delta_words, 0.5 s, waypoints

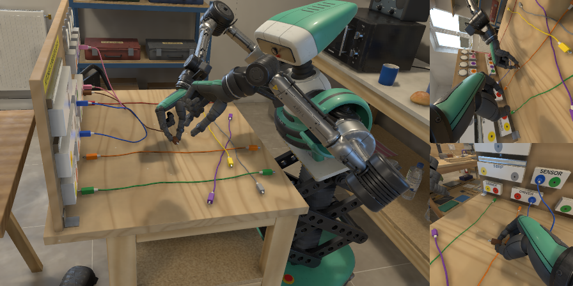R -69 513 916, 21 83 -51, -91 -2 -41, 1, tips 14 36 124, 16 58 125, 7 45 63, -10 42 56, -22 42 51. L -18 405 778, -54 80 -24, 40 -1 -92, 18, tips 16 -24 125, 15 -70 125, 6 -43 74, -10 -40 66, -21 -39 60. Base. Camera 569, 4 50 87, 100 -9 0

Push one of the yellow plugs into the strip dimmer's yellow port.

R left 22 up 73 away 96 tipnear 1 cw 21 tipleft 4 close 1t502518493i503483493m500500500r500500500l501499500 L right 25 down 38 away 29 tipaway 4 cw 25 tipright 19t500500500i500500500m500501499r500500500l500500500 B500500500
